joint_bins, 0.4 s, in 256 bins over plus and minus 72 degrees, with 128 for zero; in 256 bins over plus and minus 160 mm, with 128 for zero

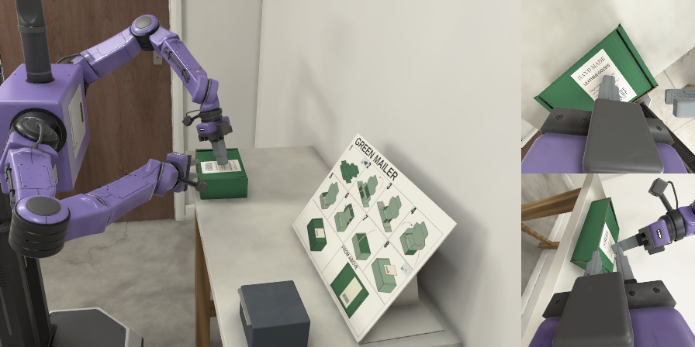R joints 64 80 100 138 -86 -13 -103, 435 -84 983, 45 84 -31, 15 28 95, 28. L joints 122 20 59 98 -53 -60 37, 525 -6 966, 23 -25 -94, -73 -68 0, 0. Torso joints 713. Base. Camera 383 -1321 1606, 17 87 -46, 98 -17 6

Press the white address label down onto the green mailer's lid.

128 128 128 127 129 128 127 77 131 129 126 138 122 132 136 9 128 128 128 128
